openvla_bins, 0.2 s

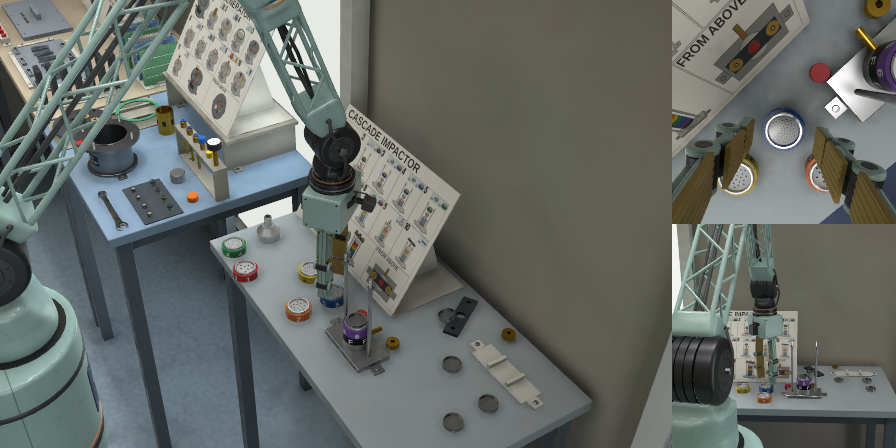R -7 110 1714, 0 79 61, -36 57 -74, 70. Camera 2047, 0 -79 -61

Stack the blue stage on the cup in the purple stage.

127 137 134 128 126 127 102
